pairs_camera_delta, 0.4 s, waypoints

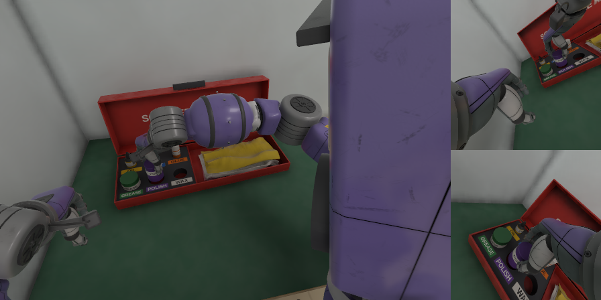R -207 43 639, -5 71 70, -68 -54 50, 38, tips 14 19 124, 24 72 125, 6 72 125, -10 44 55. L -281 148 438, -5 68 73, 46 67 -59, 43, tips 14 -17 124, 21 -76 125, 4 -76 125, -13 -77 122. Base. Camera 550, 0 -73 -68

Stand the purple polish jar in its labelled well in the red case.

R: position x=-1 y=+4 z=+2 grip=-15 thumb thumb_x=+2 thumb_y=+18 thumb_z=-3 index index_x=-1 index_y=-9 index_z=-2 middle middle_x=+0 middle_y=-8 middle_z=-2 ring ring_x=+0 ring_y=+0 ring_z=+0 | L: position x=+0 y=+0 z=+0 thumb thumb_x=+0 thumb_y=+0 thumb_z=+0 index index_x=+0 index_y=+0 index_z=+0 ring ring_x=+0 ring_y=+0 ring_z=+0
